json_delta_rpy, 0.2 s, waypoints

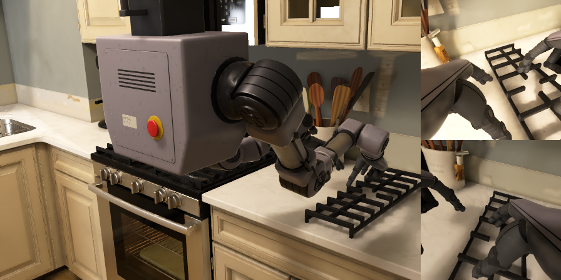R 692 -52 94, 0 44 -90, 100 0 0, 88, tips 15 -5 125, 25 98 126, 5 98 125, -11 40 66, -27 37 59. L 692 51 95, 0 -44 -90, -100 0 0, 96, tips 15 12 123, 25 -101 126, 5 -106 125, -11 -40 66, -27 -37 60. Base. Camera -597 -755 651, 65 70 -28, 72 -69 -5

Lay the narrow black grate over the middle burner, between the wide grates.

{"right": {"position": {"x": 0.0, "y": 0.9, "z": 0.0}, "thumb": {"thumb_x": 0.3, "thumb_y": -0.5, "thumb_z": 0.0}, "index": {"index_x": -0.1, "index_y": 0.4, "index_z": 0.0}, "middle": {"middle_x": 0.0, "middle_y": 0.2, "middle_z": 0.0}, "ring": {"ring_x": -0.2, "ring_y": -0.3, "ring_z": -0.2}, "little": {"little_x": -0.5, "little_y": 0.0, "little_z": -0.3}}, "left": {"position": {"x": -0.3, "y": 1.0, "z": 0.0}, "thumb": {"thumb_x": -0.4, "thumb_y": -0.6, "thumb_z": 0.2}, "index": {"index_x": 0.0, "index_y": -3.6, "index_z": -1.1}, "middle": {"middle_x": 0.0, "middle_y": 0.3, "middle_z": -0.1}, "ring": {"ring_x": -0.2, "ring_y": 0.1, "ring_z": 0.4}, "little": {"little_x": -0.1, "little_y": 0.3, "little_z": 0.6}}, "base": {"forward": -0.8, "left": -34.1, "turn_left": 0.0}}
